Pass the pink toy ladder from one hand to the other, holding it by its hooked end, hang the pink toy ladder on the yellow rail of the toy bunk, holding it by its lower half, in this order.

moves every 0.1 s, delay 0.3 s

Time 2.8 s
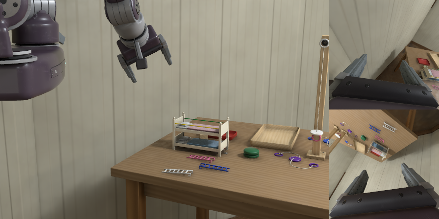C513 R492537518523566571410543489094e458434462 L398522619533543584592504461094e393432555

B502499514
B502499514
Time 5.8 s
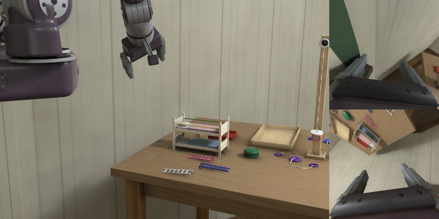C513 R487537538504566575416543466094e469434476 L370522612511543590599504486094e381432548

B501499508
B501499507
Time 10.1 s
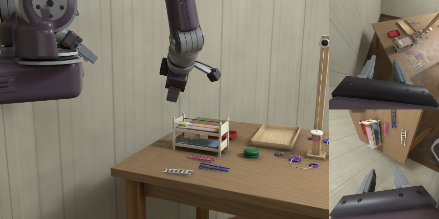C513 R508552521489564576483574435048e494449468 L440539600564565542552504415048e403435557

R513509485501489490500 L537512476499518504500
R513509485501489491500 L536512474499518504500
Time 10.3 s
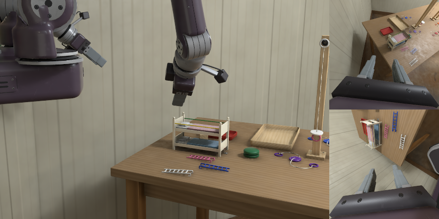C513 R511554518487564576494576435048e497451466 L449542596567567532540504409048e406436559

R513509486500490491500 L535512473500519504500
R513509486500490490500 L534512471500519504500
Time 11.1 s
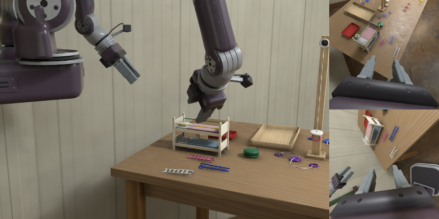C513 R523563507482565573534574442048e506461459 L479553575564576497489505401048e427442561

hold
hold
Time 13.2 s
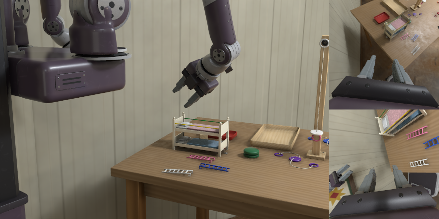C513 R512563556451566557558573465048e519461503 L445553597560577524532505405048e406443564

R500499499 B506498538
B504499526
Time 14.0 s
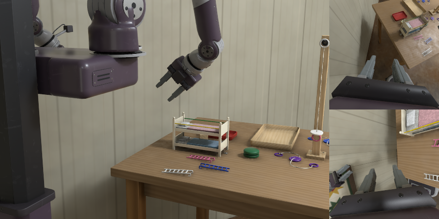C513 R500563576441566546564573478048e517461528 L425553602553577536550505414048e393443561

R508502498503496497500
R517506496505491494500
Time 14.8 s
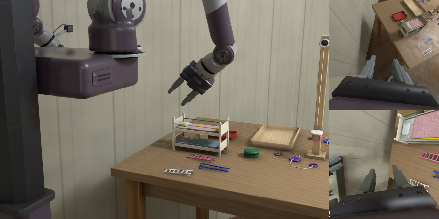C513 R510567575440567544573568497048e523466527 L426553602553577536550505414048e393443561

R524516496508487490500
R523517496508487491500
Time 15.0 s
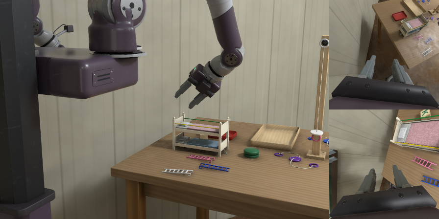C513 R517570574440568541578562512048e526470526 L426553602553577536550505414048e393443561

R521518497508487491500
R520520497508487491500
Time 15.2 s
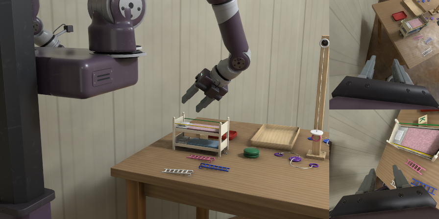C513 R522574573440570540580554525048e528474526 L426553602553577536550505414048e393443561

R519522498509487491500
R516523498509487491500
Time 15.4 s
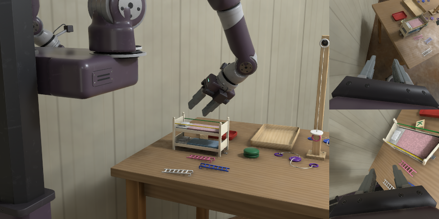C513 R528578573441571538580547536048e531478526 L426553602553577536550505414048e393443561

R514524498508487490500
R513525498508487490500
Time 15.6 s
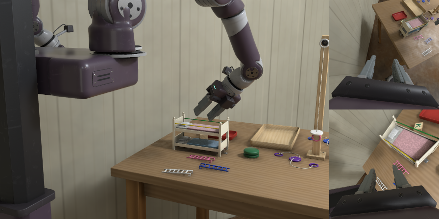C513 R532582573442572537579539548048e533484526 L426553602553577536550505414048e393443561

R511527499509486491500
R508527499509486491500
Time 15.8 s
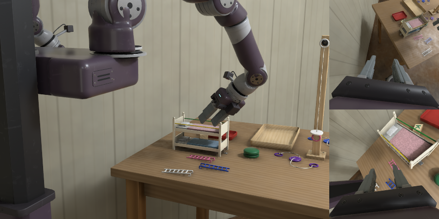C513 R536588572442574536575531558048e535490525 L426553602553577536550505414048e393443561

R505527499508487491500
R503526499508489491500
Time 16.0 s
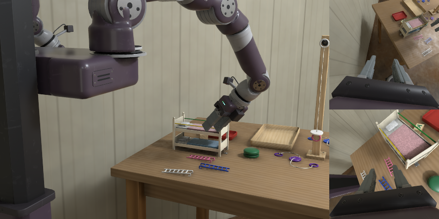C513 R538592572444575535572524565048e536495525 L426553602553577536550505414048e393443561

R501522500506491493500
R500517500504494495500
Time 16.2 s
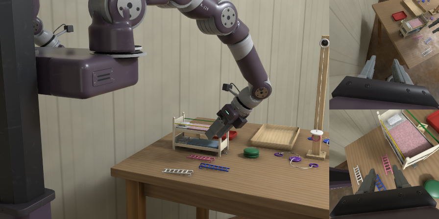C513 R540600572445576534564512576048e536502525 L426553602553577536550505414048e393443561

R499509500502497497500
R499502500
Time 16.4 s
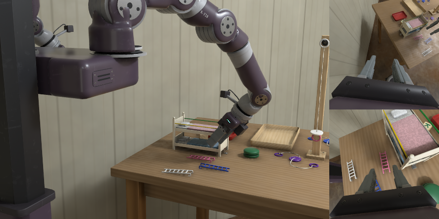C513 R541606572446577534558504582048e536508525 L426553602553577536550505414048e393443561

hold
hold
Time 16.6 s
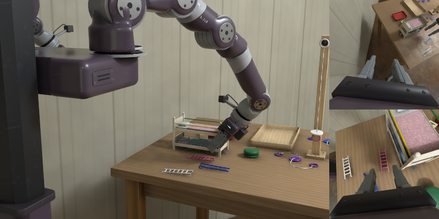C513 R541609572447578533554501584048e535512525 L426553602553577536550505414048e393443561

hold
R496506501501500500500
R493513503501501500500
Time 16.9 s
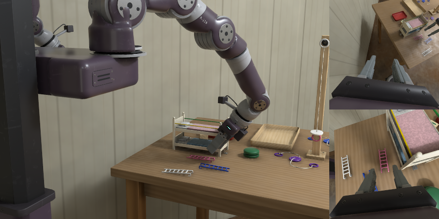C513 R541609572448578533554500584048e535512525 L426553602553577536550505414048e393443561

R492515504
R493513504
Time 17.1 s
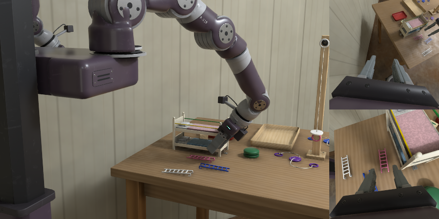C513 R541610572448578533554500584048e535512525 L426553602553577536550505414048e393443561

R494511503
R496508502
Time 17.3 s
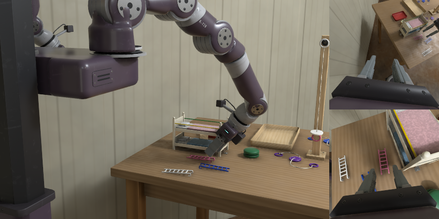C513 R539613573448578534555500584048e534515525 L426553602553577536550505414048e393443561

R498504500
hold
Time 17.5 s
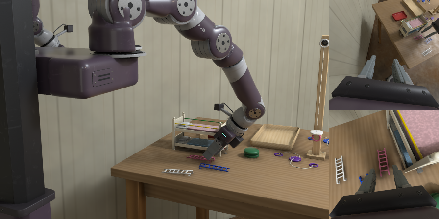C513 R538616574448578534555500584048e533518526 L426553602553577536550505414048e393443561

hold
R499499499500500500474
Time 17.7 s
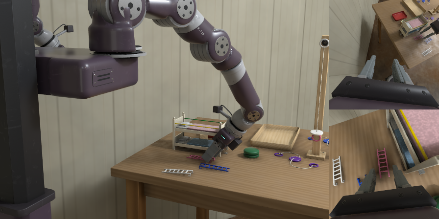C513 R537618574448578534555500584048e532521526 L426553602553577536550505414048e393443561

hold
hold
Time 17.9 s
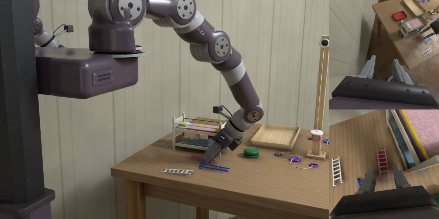C513 R537618574448578534555500584048e532521526 L426553602553577536550505414048e393443561

hold
R499499500500500500494
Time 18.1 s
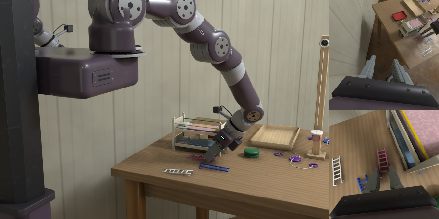C513 R537618574448578534555500584027e532521526 L426553602553577536550505414048e393443561

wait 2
R500499499
hold
R499497499 L501500498500501500500
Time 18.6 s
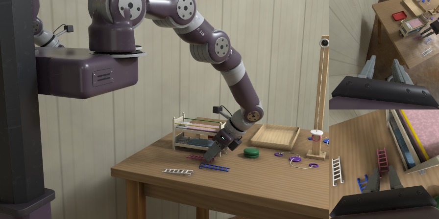C513 R537618574448578534555500584027e532521526 L426553602553577536550505414048e393443561

R498487498 L510503495500504501500e506504497
R496476497 L521506491501508502500e513508494
R492468497501498499500 L530509488501512503500
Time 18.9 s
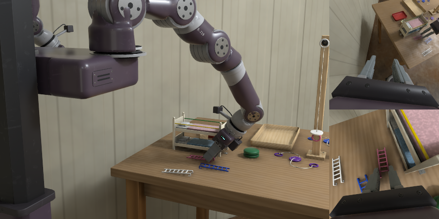C513 R537618574448578534555500584027e532521526 L426553602553577536550505414048e393443561

R487464498501496498500 L535510486501514504500
R481461500500493497500 L538512485501515504500e523511499
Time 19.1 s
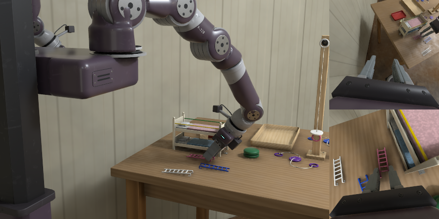C513 R537617574448578534555500584027e533518526 L427554602554577535549505413048e394444561

R474459502500491496500 L541514484501516504500e523515495
R469462503501490495500 L541515483501517504500
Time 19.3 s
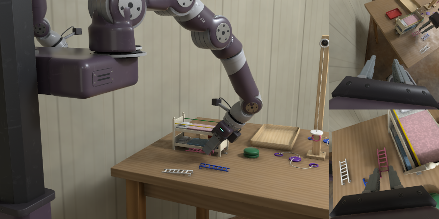C513 R536610574449579535555498584027e533509527 L435556599555578530540507409048e398445560

R466465505501489495500 L541515483501517504500
R465470507501490495500 L539515485501516503500
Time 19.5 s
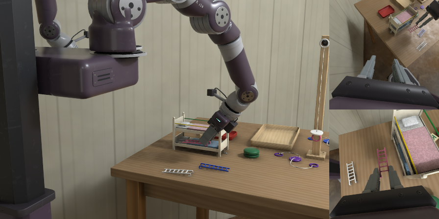C513 R532601574450580533551496586027e531499528 L443559597555580525529509405048e403448560

R466474507501491496500 L536515486501515503500
R468478507501491497500 L532514488501513503500
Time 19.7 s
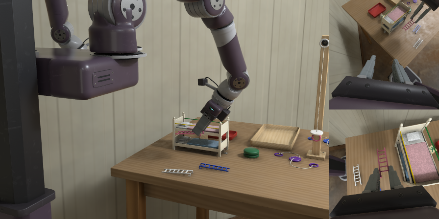C513 R526593574451582530545493589027e527488530 L453563593555582518517510402048e409451560

R469482507500493497500 L529513490501512502500
R472485506500495497500 L524512491501511502500
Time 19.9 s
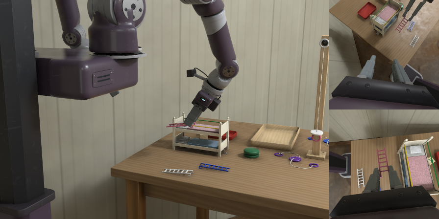C513 R519587576453584528538491592027e521480531 L462566590554583512505511401048e415454561

R475487506501495498500 L520511493501509502500
R478490505501496499500 L517511495501508501500
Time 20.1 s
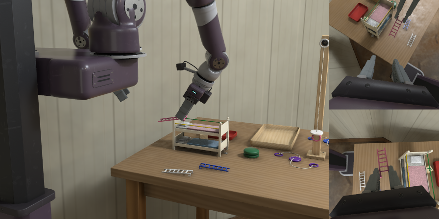C513 R512582577454585525531489594027e516475533 L469570588553585507494512401048e421457562

R483492504 L512509496500506501500
R490495502500499500500 L506505498500503501500
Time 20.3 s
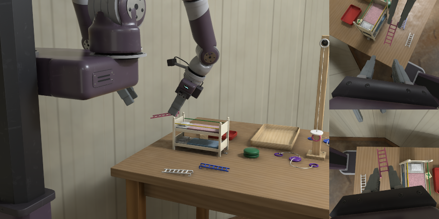C513 R506579578455586523528488595027e511471534 L475573586551586503486512402048e426460563

L501501499
hold
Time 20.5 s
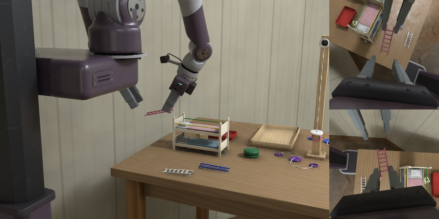C513 R501577580455587523524487596027e508468534 L479575585550586500480512403048e430462564

hold
hold
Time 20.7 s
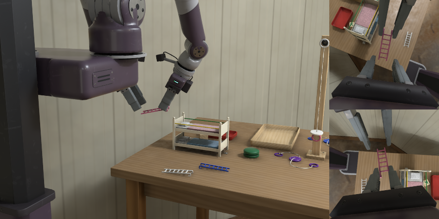C513 R499576580455587522524488596027e506467535 L481577585549587499477512403048e432464565

hold
hold
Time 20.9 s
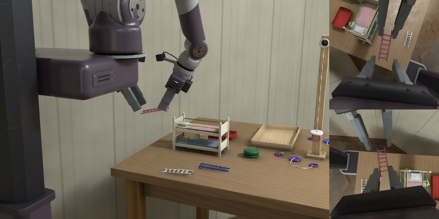C513 R499576580455587522524488596027e506467535 L481577585549587499477512403048e432464564

L498498499
hold
hold
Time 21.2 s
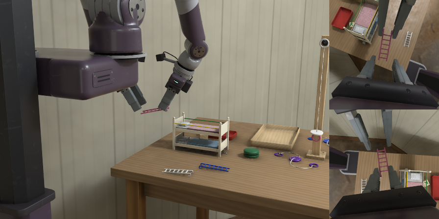C513 R499576580455587522524488596027e507467535 L481577585549587499477512403048e432464564

hold
L507505499501500500500
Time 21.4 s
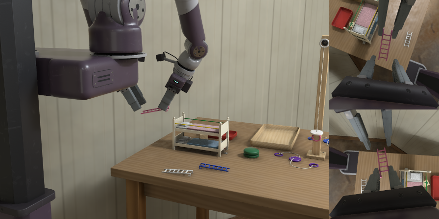C513 R499576580455587522524488596027e507467535 L481576585549587499477512403048e431463564

L514510499502499500500
L514511500502499500500
L510509500502500500500
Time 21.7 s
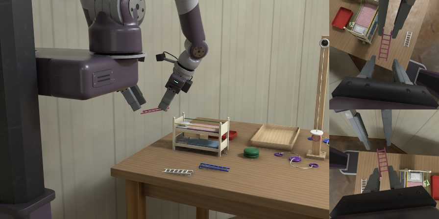C513 R499576580455587522524488596027e507467535 L481576585549587499477512403048e431463564

L505505500
hold
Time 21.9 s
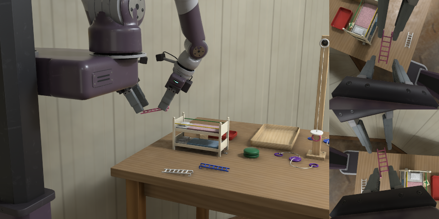C513 R499576580455587522524488596027e507467535 L484579585549587500477513403048e434466564

hold
L499499499500499500477
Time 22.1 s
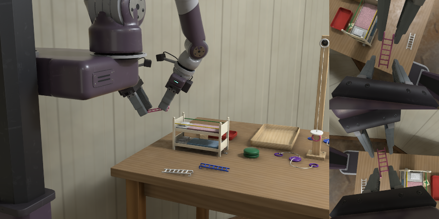C513 R499576580455587522524488596027e506467535 L486581585549587501477514404048e435469564

hold
hold
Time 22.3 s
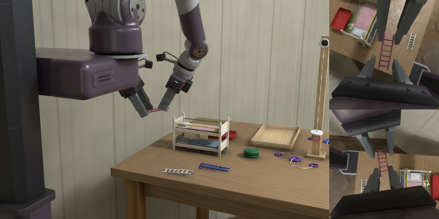C513 R499576580455587522524488596027e507467535 L487582585549587502477515404048e435469563

hold
hold
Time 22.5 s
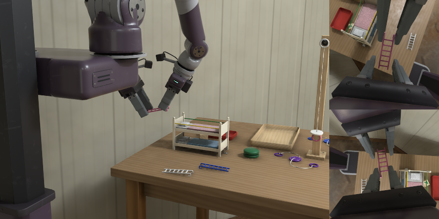C513 R499576580455587522524488596027e506467535 L487582585549587502478515404046e435469563

hold
R499499499500500500521
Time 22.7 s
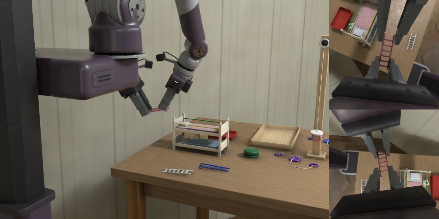C513 R499576580455587522524487596027e506467535 L487582585549587502478515404028e436469563

hold
hold
hold
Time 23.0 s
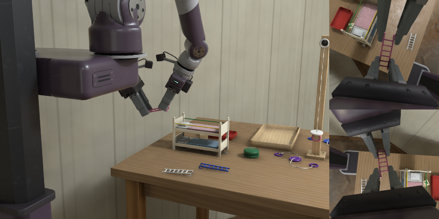C513 R499576580455587522524487596027e506467535 L487582585549587502478515404028e436469563

hold
hold
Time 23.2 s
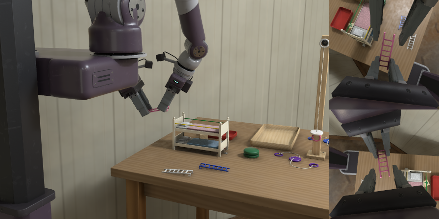C513 R499576580455587522524488596048e507467535 L487582585549587502478515404028e436469563

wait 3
R503493497500502500500 L502500498500499501500
R512483492500505500500 L508502497500495504500
R521479486500507500500 L516504497500491506500
R527481480500508500500 L522506496500487507500
